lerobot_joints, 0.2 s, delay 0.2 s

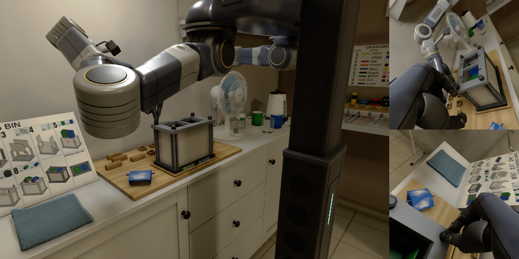R joints 10 91 -96 74 111 -53 -33, 473 107 234, 0 -2 -100, 0 100 -2, 0, tips 13 41 125, 18 49 125, 7 43 71, -9 40 63, -21 39 57. L joints 96 77 -69 105 132 -86 -59, 341 286 353, 10 -30 -95, -29 90 -31, 17, tips 15 -24 124, 16 -70 125, 7 -43 74, -10 -40 66, -21 -39 59. Torso joints 668. Base. Camera -317 658 449, 69 -67 -27, -70 -71 -2
{"right_j1.pos": 9.8, "right_j2.pos": 90.7, "right_j3.pos": -96.2, "right_j4.pos": 73.7, "right_j5.pos": 111.1, "right_j6.pos": -52.5, "right_j7.pos": -33.3, "right_grip.pos": 0, "right_thumb_x.pos": 12.8, "right_thumb_y.pos": 40.9, "right_thumb_z.pos": 125.0, "right_index_x.pos": 18.1, "right_index_y.pos": 49.5, "right_index_z.pos": 125.0, "right_middle_x.pos": 6.5, "right_middle_y.pos": 43.5, "right_middle_z.pos": 71.0, "right_ring_x.pos": -9.5, "right_ring_y.pos": 39.9, "right_ring_z.pos": 63.2, "right_little_x.pos": -21.2, "right_little_y.pos": 39.4, "right_little_z.pos": 56.9, "left_j1.pos": 96.5, "left_j2.pos": 77.4, "left_j3.pos": -69.4, "left_j4.pos": 105.2, "left_j5.pos": 131.9, "left_j6.pos": -85.9, "left_j7.pos": -58.6, "left_grip.pos": 18, "left_thumb_x.pos": 14.7, "left_thumb_y.pos": -23.9, "left_thumb_z.pos": 124.4, "left_index_x.pos": 15.6, "left_index_y.pos": -69.6, "left_index_z.pos": 125.4, "left_middle_x.pos": 6.6, "left_middle_y.pos": -43.0, "left_middle_z.pos": 74.3, "left_ring_x.pos": -10.0, "left_ring_y.pos": -40.3, "left_ring_z.pos": 65.8, "left_little_x.pos": -21.3, "left_little_y.pos": -38.6, "left_little_z.pos": 59.1, "t1.pos": 668.2, "forward.pos": 0.0, "left.pos": 0.0, "turn_left.pos": 0.0}

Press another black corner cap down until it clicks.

{"right_j1.pos": 17.3, "right_j2.pos": 92.6, "right_j3.pos": -94.0, "right_j4.pos": 79.2, "right_j5.pos": 112.9, "right_j6.pos": -55.5, "right_j7.pos": -35.0, "right_grip.pos": 1, "right_thumb_x.pos": 14.8, "right_thumb_y.pos": 42.9, "right_thumb_z.pos": 124.0, "right_index_x.pos": 16.0, "right_index_y.pos": 50.6, "right_index_z.pos": 125.1, "right_middle_x.pos": 6.5, "right_middle_y.pos": 43.5, "right_middle_z.pos": 72.4, "right_ring_x.pos": -9.5, "right_ring_y.pos": 40.1, "right_ring_z.pos": 64.6, "right_little_x.pos": -21.3, "right_little_y.pos": 39.4, "right_little_z.pos": 57.1, "left_j1.pos": 96.6, "left_j2.pos": 77.6, "left_j3.pos": -69.1, "left_j4.pos": 105.5, "left_j5.pos": 132.2, "left_j6.pos": -85.8, "left_j7.pos": -58.2, "left_grip.pos": 18, "left_thumb_x.pos": 14.6, "left_thumb_y.pos": -23.9, "left_thumb_z.pos": 124.4, "left_index_x.pos": 15.5, "left_index_y.pos": -69.9, "left_index_z.pos": 125.7, "left_middle_x.pos": 6.6, "left_middle_y.pos": -43.1, "left_middle_z.pos": 74.5, "left_ring_x.pos": -10.1, "left_ring_y.pos": -40.4, "left_ring_z.pos": 65.4, "left_little_x.pos": -20.9, "left_little_y.pos": -38.5, "left_little_z.pos": 59.3, "t1.pos": 667.4, "forward.pos": 0.1, "left.pos": 0.0, "turn_left.pos": 0.0}
